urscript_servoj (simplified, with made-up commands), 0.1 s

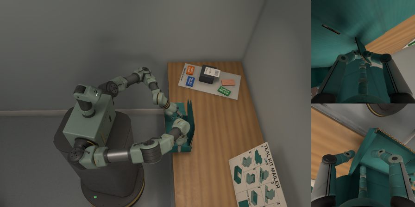R joints 109 -6 -124 76 -80 73 127, 511 73 937, 0 1 -100, -20 98 0, 45, tips 0 -30 146, 26 15 146, -27 15 146. L joints 37 59 -45 133 66 -105 6, 489 304 906, 63 5 -77, -9 100 0, 0, tips 0 9 146, 5 -4 145, -4 -4 145. Torso joints 364. Base. Camera 509 -607 2356, -12 56 -82, 98 21 0
right: servoj([1.9017, -0.0996, -2.1648, 1.3251, -1.4003, 1.2746, 2.2092])
right: rq_move(174)
right: set_thumb([0.000, -0.030, 0.146])
right: set_index([0.026, 0.015, 0.146])
right: set_middle([-0.027, 0.015, 0.146])
left: servoj([0.6462, 1.0234, -0.7936, 2.3284, 1.1545, -1.8249, 0.1110])
left: rq_move(255)
left: set_thumb([0.000, 0.009, 0.146])
left: set_index([0.005, -0.004, 0.145])
left: set_middle([-0.004, -0.004, 0.145])
set_torso([0.364])
set_base([0.000, 0.000, 0.0000])

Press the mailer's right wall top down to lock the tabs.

right: servoj([1.9233, -0.0785, -2.1601, 1.3195, -1.3890, 1.3027, 2.1667])
right: rq_move(175)
right: set_thumb([0.000, -0.031, 0.147])
right: set_middle([-0.027, 0.015, 0.147])
left: servoj([0.6460, 1.0218, -0.7957, 2.3215, 1.1556, -1.8255, 0.1093])
left: rq_move(185)
left: set_thumb([0.000, -0.019, 0.125])
left: set_index([-0.026, 0.015, 0.114])
left: set_middle([0.029, 0.017, 0.111])
set_base([0.000, 0.000, 0.0004])
